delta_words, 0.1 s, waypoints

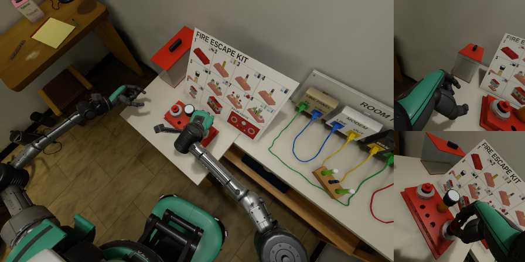R -73 649 243, 0 100 1, 27 -1 96, 9, tips 15 35 124, 24 59 126, 6 59 125, -10 43 56, -22 42 51. L -334 657 398, 79 62 -1, -2 1 -100, 28, tips 15 -17 124, 15 -76 125, 6 -43 74, -10 -40 66, -21 -39 59. Base. Camera 754, -12 94 33, 99 13 0

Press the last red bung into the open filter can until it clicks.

R right 2 down 4 near 4 tipaway 2 close 9t502513496i499493498m500497499r500499500l500500500 L right 1 near 1 tipaway 0 close 1t500499500i500499500m500500501r500501500l500500499 B500500500
